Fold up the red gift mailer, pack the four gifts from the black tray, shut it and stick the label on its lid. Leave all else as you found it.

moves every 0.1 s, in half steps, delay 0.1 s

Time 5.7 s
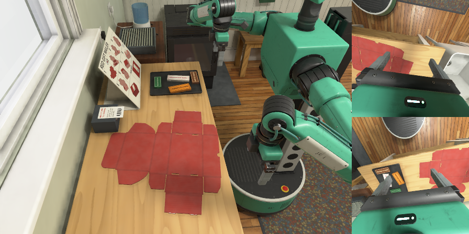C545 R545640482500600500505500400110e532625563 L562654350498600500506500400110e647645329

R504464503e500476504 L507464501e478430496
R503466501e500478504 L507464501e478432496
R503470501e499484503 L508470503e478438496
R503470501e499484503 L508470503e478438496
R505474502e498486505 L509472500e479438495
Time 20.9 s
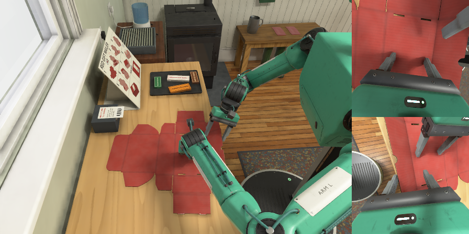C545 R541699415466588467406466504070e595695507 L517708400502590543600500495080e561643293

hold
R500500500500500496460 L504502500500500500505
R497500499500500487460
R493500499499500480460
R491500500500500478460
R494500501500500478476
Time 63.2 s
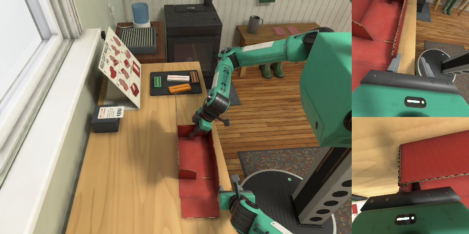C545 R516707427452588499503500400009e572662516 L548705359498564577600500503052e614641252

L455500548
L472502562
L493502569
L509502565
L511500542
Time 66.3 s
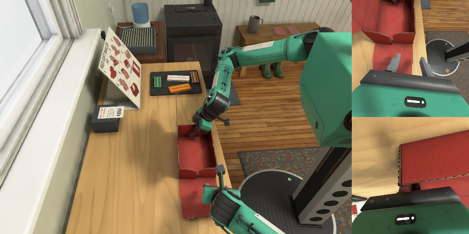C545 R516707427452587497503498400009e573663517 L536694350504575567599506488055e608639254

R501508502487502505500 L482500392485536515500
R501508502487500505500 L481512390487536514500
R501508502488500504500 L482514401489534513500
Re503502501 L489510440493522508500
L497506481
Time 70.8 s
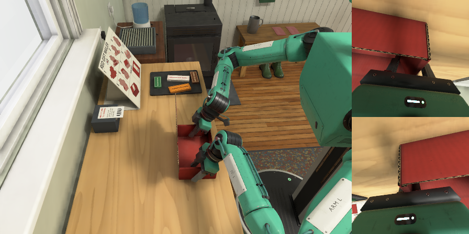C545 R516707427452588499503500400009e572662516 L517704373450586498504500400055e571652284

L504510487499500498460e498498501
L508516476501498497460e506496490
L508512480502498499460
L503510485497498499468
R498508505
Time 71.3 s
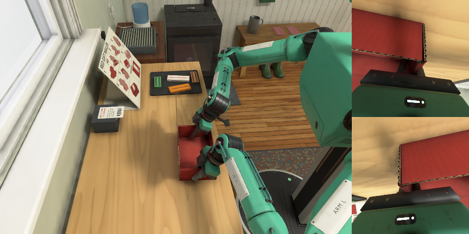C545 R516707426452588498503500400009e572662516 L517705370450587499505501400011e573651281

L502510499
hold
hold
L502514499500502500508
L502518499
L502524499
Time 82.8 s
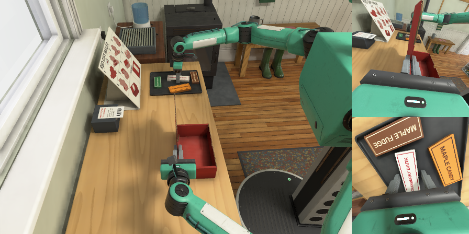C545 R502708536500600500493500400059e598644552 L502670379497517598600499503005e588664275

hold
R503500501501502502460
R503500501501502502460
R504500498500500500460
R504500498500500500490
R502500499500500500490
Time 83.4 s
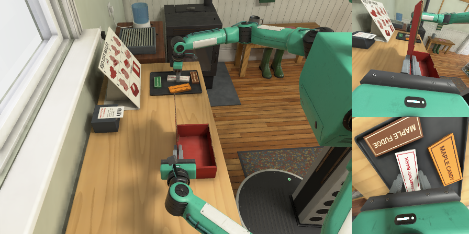C545 R502708536500600501492501400044e598644552 L502670379497517598600499503005e588664275

R502500499500500500490
R504482498500498500500
R504448495
R510434472500490500500
R519444433500472500500
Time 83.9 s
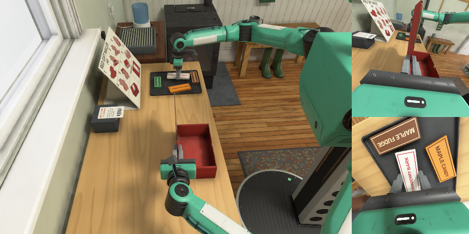C545 R502701535500600501494501400044e598643553 L502670379497517598600499503005e588664275

R527460400500458500500e462498475
R533472381500450500500e457502470
R535478373499446498500e452508464
R536478371499444498500e444510457
R535476369499444498500e438510451
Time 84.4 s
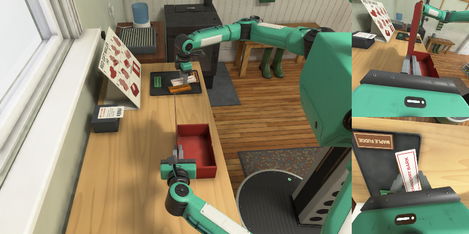C545 R510691506500600501537501407044e596640552 L502670379497517598600499503005e588665275

R535478369499444498500e436512446
R536478371499444498500e433510440
R534478371500446500500e429508433
R530482372500450500500e427508425
R525488374499454498500e428510418
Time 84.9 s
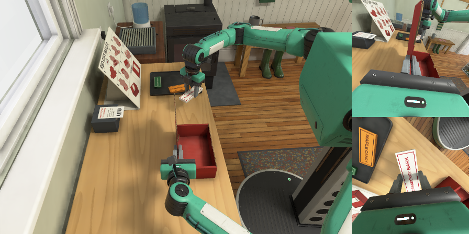C545 R519685470499600501579501439044e583641542 L502670379497517598600499503005e588665275

R516494379497458499500e429506411
R509498380498462501500e432510405
R504500383500466500500e436508400
R503502381500466500500
R504502383498466501500
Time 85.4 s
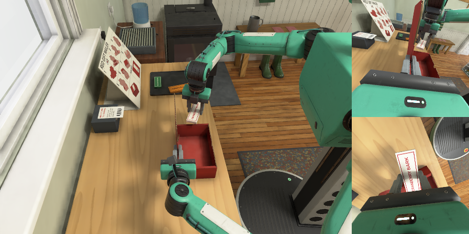C545 R521684436500600501596500473044e566641520 L502670379497517598600499503005e588665275

R507504384498466501500
R505508393500468500500
R504520408500472500500
R503542437498482501500
R505568470498490501500
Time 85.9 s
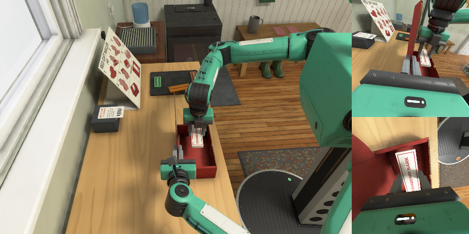C545 R521687407500600501600500503044e556642495 L502670378497517599600499503005e588665276

R503582494
R501582502e510538488
R502568504e508528489
R504544503
R504522503
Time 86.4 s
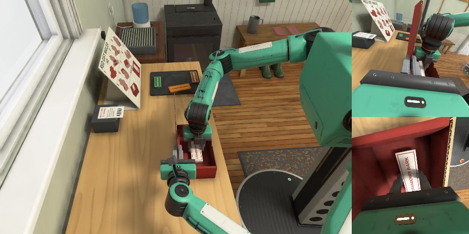C545 R521706405500600501600500505044e558651491 L502670378497517598600499503005e588664275

R503508501
hold
hold
R504498503500500500514
R504490503
R505460502
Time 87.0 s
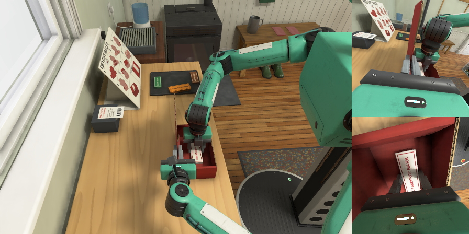C545 R521709405500600500600500505046e558653491 L502670378497517598600499503005e588664276

R506430503
R508412507
R507412514
R506434542
R504464577
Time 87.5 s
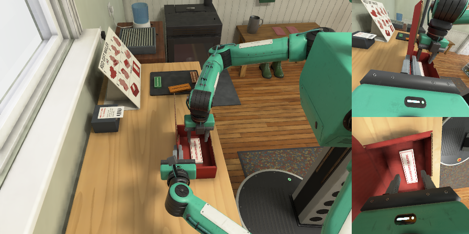C545 R522690406499600500600501505058e556644493 L502670378497517598600499503005e588664275

R502484603e522490577
R503496614
R502500616
R501500614502498499500
R497500615
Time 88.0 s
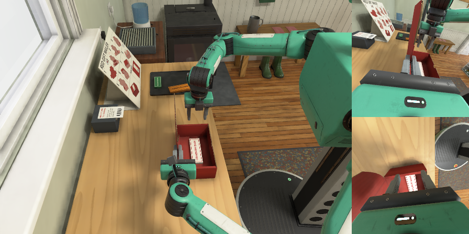C545 R522685430499600500600501505058e565641517 L502670378497517598600499503005e588664275

R489504616
R472510614
R454514610e527496534
R438520607500498500500e513494516
R429524607
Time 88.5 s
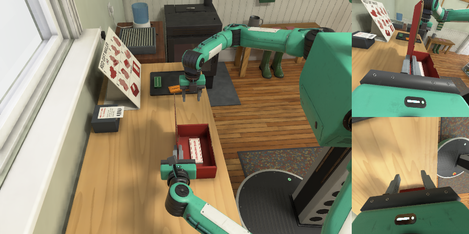C545 R516686465500600500600500506058e578639537 L502670378497517598600499503005e588664275

R429524607
R428524608
R427524606
R425524607501498502500
R427524606
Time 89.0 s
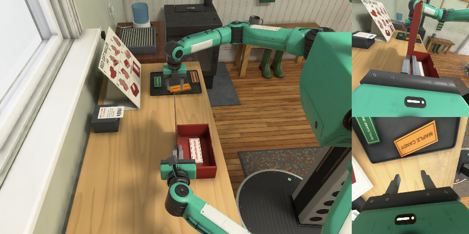C545 R498692493501600500600500507058e581639540 L502670378497517598600499503005e588664275

R428524603
R435522592
R443518577502498504500
R458510549502494504500
R483504516
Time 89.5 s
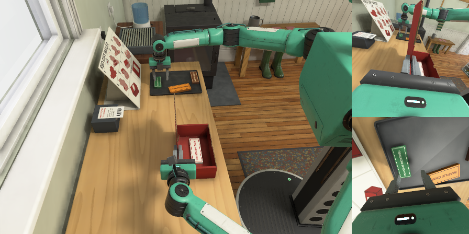C545 R476699523500600499600500509058e574638532 L502670378497517598600498503005e588664275

hold
hold
R501496481
hold
hold
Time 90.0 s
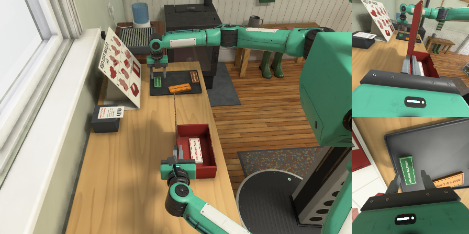C545 R474700528500600500600500509058e572638529 L502670378497517598600499503005e588664275

hold
hold
R503496476
hold
R503496476
hold
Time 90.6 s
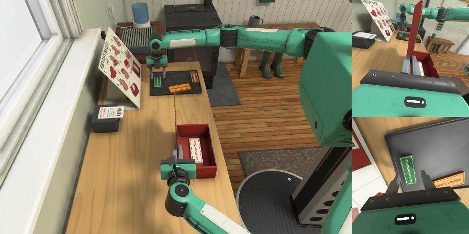C545 R473700527500600501600500508058e571638529 L502670378497517598600499503005e588664275

hold
R500514475498494501494
R496530471
R498532470499494503500
R501524472
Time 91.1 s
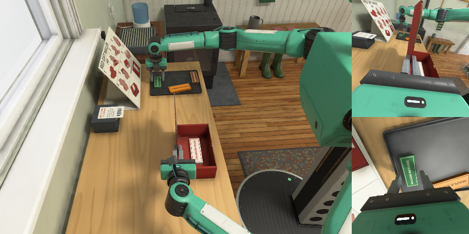C545 R472705527501600500600499508052e570639527 L502670378497517598600499503005e588664275

R504510473
hold
R504492469
hold
R502492470499492503460
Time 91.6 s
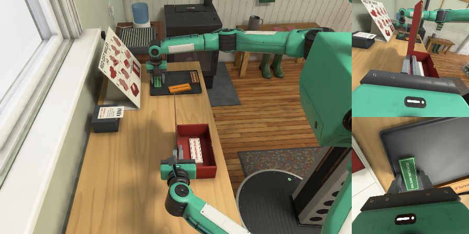C545 R472708527500600500600500507052e570641526 L502670378497517598600499503005e588664275

R502492470499492503460
R503492467499490503460
R503492467499490503490
R502492470499492503490
R502492470497492504490
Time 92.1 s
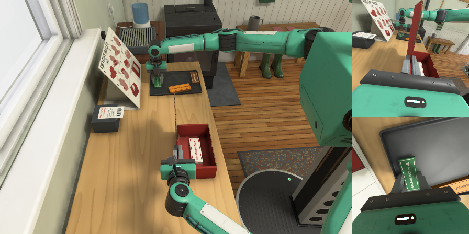C545 R472708527500600501600499508038e570641526 L502670378497517598600499503005e588664275

R504488469
R505460470499494503500e462480450
R509432470
R530432453499498503500
R553456425500498500500
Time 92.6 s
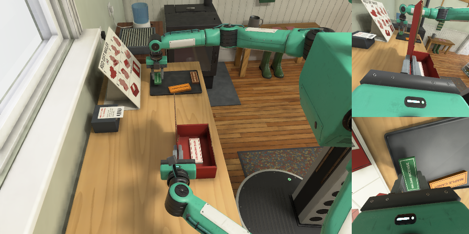C545 R474699526499600501600501507038e571637529 L502670378497517598600498503005e588664275

R568470401
R577478388497498499500e503506501
R581482392
R583480391
R583480391
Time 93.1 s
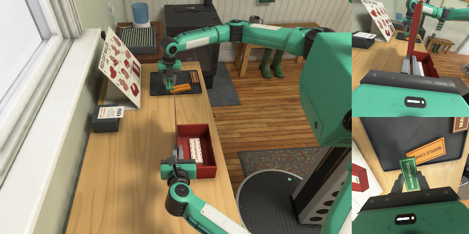C545 R491691502498600501600502507038e581636540 L502670378497517598600499503005e588665275

R582480394
R582482394499502498500
R580482390
R570484389e455508449
R554488388e447508437
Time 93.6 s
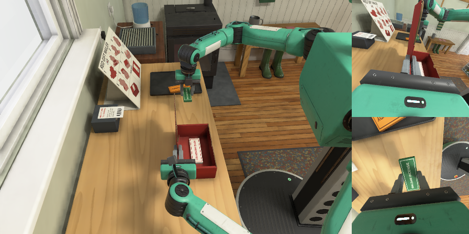C545 R514685469498600501600502506038e581638540 L502670378497517598600499503005e588665275

R535494385e438512420
R518500384499500498500e433512406
R509502383
R506502382
R506502382
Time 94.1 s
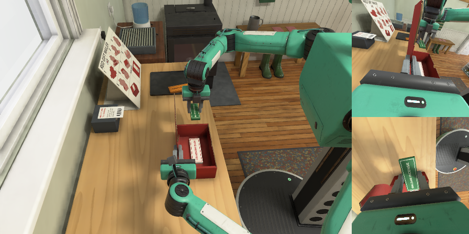C545 R520684441500600501600500506038e567640522 L502670378497517598600499503005e588665275

R505502385
R506508391
R505516402
R505538432498502501500
R504562464e497530456
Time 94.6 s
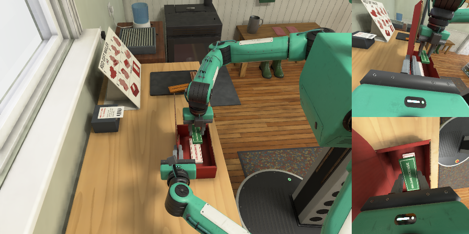C545 R521687407500600501600500506038e556642495 L502670378497517598600499503005e587665275

R503576489e504534478
R503576501
R502560504
R504534503
R504516503
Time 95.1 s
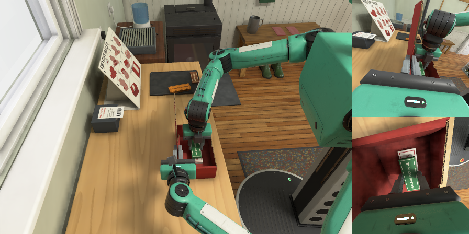C545 R521704404500600500600500505038e557650491 L502670378497517598600499503005e588665275

R503506501
hold
R503502501
R503502501500500500522
R503498501
R503490501
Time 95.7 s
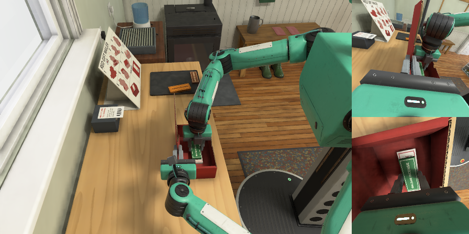C545 R521705404500600501600500505050e557651491 L502670378497517598600499503005e588665275

R505462504
R506434508
R506418512
R507416521500504500500
R505444552500512500500
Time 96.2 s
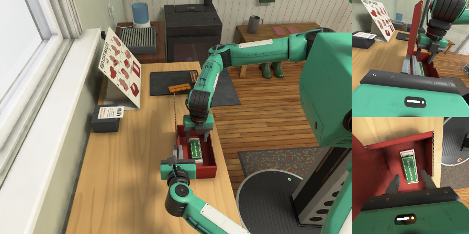C545 R521690407499600500600501505060e556645493 L502670378497517598600499503005e588665275

R503474589500520500500e516488566
R502492612499524498500
R501498614500526500500
R502500616500526500500
R500498617500526500500
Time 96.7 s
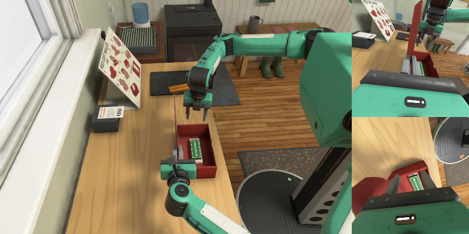C545 R522684433499600500599501484060e563642513 L502670378497517598600499503005e588664275

R496504617501530497500
R491508617501534497500
R482518620500542500500e544502554
R473526620501550502500e538502543
R468530620500556500500e532508531
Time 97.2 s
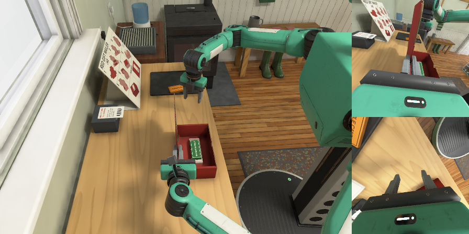C545 R518686466500600500587500451060e578641536 L502670378497517598600499503005e588664275

R465534622500558500500e525510521
R463536623501558502500
R463536623501558502500
R462534621500558500500
R465532615500556500500
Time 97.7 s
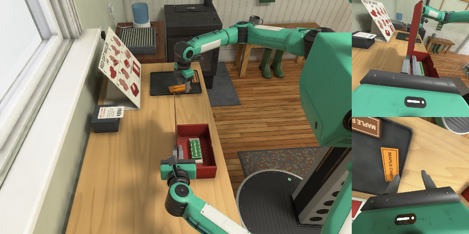C545 R509695497500600500553500415060e591642548 L502670378497517598600499503005e588664275

R480522574501536502500
R495508525
hold
hold
R502520495
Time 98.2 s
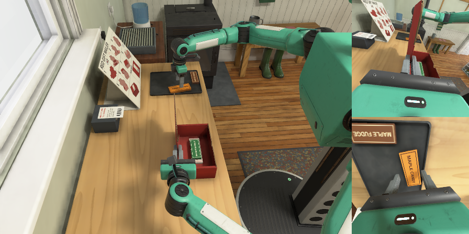C545 R504699514500600500528500404060e594643550 L502670378497517598600499503005e588665275

R501538493500498500500
R502540495
R502532499e469514471
R503516501
R503504501
